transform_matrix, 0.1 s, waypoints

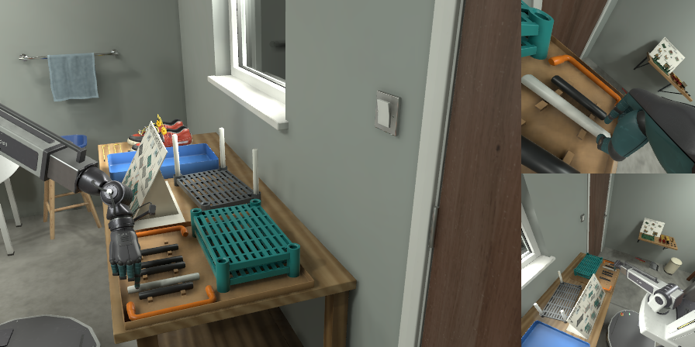R 509 -401 41, 1 0 -100, 13 -99 0, 8, tips 15 29 121, 15 66 122, 6 37 87, -8 31 78, -19 33 70. Base. Camera 618 -1507 738, 19 91 -36, 98 -21 -2
matrix: 0.991 0.131 0.008 0.509 0.131 -0.991 0.002 -0.401 0.008 -0.001 -1.000 0.041; gripper: 0.008; thumb: 0.015 0.029 0.121; index: 0.015 0.066 0.122; middle: 0.006 0.037 0.087; ring: -0.008 0.031 0.078; little: -0.019 0.033 0.070
base: 0.000 0.000 0.000

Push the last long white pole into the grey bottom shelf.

matrix: 0.991 0.131 0.008 0.508 0.131 -0.991 0.002 -0.401 0.008 -0.001 -1.000 0.039; gripper: 0.007; thumb: 0.015 0.029 0.122; middle: 0.006 0.036 0.087; ring: -0.009 0.031 0.078; little: -0.018 0.033 0.071
